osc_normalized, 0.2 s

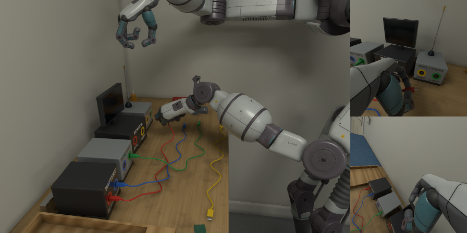R 802 -23 423, -1 0 -100, 97 24 -1, 11, tips 24 36 133, 26 80 135, 9 54 92. L 702 -181 65, 12 -56 -82, -98 -21 0, 0, tips 25 -43 132, 30 -70 135, 9 -56 77. Base. Camera 798 870 594, -11 -90 -43, -99 14 -3

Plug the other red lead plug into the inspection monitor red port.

[0.000, 0.000, 0.000, 0.000, 0.000, 0.000, 0.82, 0.000, 0.000, 0.000, 0.000, 0.000, 0.000, 0.000, 0.000, 0.000, 0.024, 0.139, 0.048, 0.009, 0.010, 0.226, 1.00, 0.005, -0.033, -0.020, 0.008, 0.021, -0.020, 0.000, 0.000, 0.000, 0.000, 0.000, 0.000]
